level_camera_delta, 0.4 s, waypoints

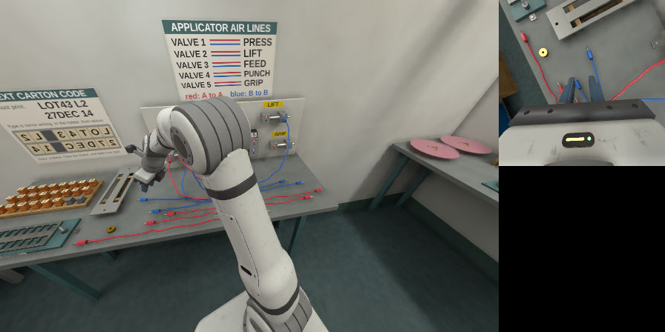R -406 463 482, -49 87 8, 18 1 98, 26. Base. Head -29 37. Camera 601, 0 60 80, 100 0 0

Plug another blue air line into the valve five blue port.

R502533482500466500500 B500500500
